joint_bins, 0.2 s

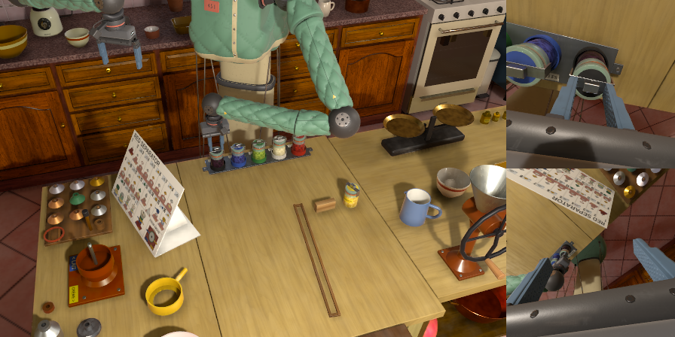R joints 96 53 -82 125 -80 98 -107, 613 -192 578, 0 0 -100, 0 -100 0, 110. L joints 45 35 -93 129 42 -91 127, 388 23 107, 0 0 -100, 53 -85 0, 35. Torso joints 940. Base. Camera 1821 592 1297, -73 -21 -65, -27 96 0

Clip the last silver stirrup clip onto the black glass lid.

128 128 128 128 128 128 128 255 134 132 130 135 135 125 128 82 128 128 128 128
